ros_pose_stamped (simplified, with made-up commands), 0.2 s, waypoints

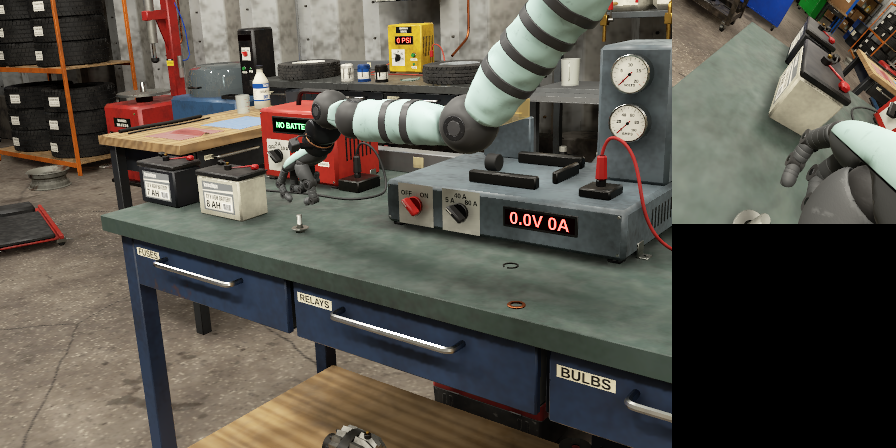R 679 -25 62, 0 0 -100, 98 -20 0, 25, tips 15 19 108, 23 74 110, 5 44 74, -11 40 66, -27 37 60. Base. Camera -448 1089 475, 65 -71 -28, -75 -66 -6
pose: {position: {x: 0.6794, y: -0.0253, z: 0.0624}, orientation: {x: -0.775, y: -0.631, z: 0.000, w: 0.001}}
gripper: {position: 0.0250}
thumb: {thumb_x: 0.0151, thumb_y: 0.0189, thumb_z: 0.1081}
index: {index_x: 0.0234, index_y: 0.0740, index_z: 0.1095}
middle: {middle_x: 0.0050, middle_y: 0.0437, middle_z: 0.0738}
ring: {ring_x: -0.0113, ring_y: 0.0403, ring_z: 0.0655}
little: {little_x: -0.0270, little_y: 0.0375, little_z: 0.0598}
base: {forward: 0.0000, left: 0.0000, turn_left: 0.000}

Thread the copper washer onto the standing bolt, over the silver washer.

pose: {position: {x: 0.6776, y: -0.0245, z: 0.0619}, orientation: {x: -0.775, y: -0.631, z: 0.000, w: 0.001}}
gripper: {position: 0.0249}
thumb: {thumb_x: 0.0153, thumb_y: 0.0195, thumb_z: 0.1081}
index: {index_x: 0.0229, index_y: 0.0741, index_z: 0.1095}
middle: {middle_x: 0.0050, middle_y: 0.0437, middle_z: 0.0739}
ring: {ring_x: -0.0114, ring_y: 0.0401, ring_z: 0.0652}
little: {little_x: -0.0270, little_y: 0.0375, little_z: 0.0599}
base: {forward: -0.0224, left: 0.0109, turn_left: 0.000}
